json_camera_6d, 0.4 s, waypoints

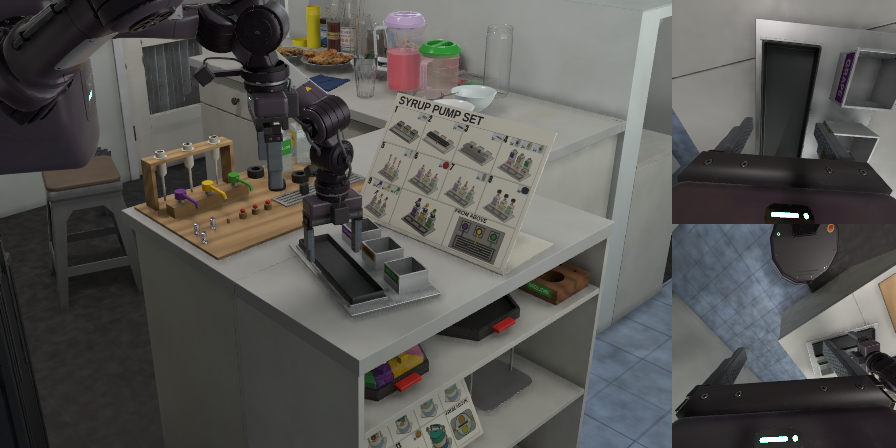R -100 -88 1197, 1 90 43, -21 -42 88, 110. L -6 53 1605, 1 90 43, 91 -19 36, 88. Base. Camera 783, -1 -90 -43
{"right": {"position": [-0.100, -0.088, 1.197], "rotation": [-0.978, 0.099, -0.181, -0.206, -0.419, 0.884], "gripper": 0.110}, "left": {"position": [-0.006, 0.053, 1.605], "rotation": [-0.407, -0.389, 0.826, 0.913, -0.186, 0.362], "gripper": 0.088}, "base": [0.000, 0.000, 0.000]}

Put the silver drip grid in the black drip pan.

{"right": {"position": [-0.100, -0.088, 1.197], "rotation": [-0.979, 0.100, -0.181, -0.206, -0.419, 0.885], "gripper": 0.110}, "left": {"position": [-0.015, 0.003, 1.623], "rotation": [-0.572, -0.348, 0.743, 0.820, -0.259, 0.510], "gripper": 0.088}, "base": [0.000, 0.000, 0.000]}
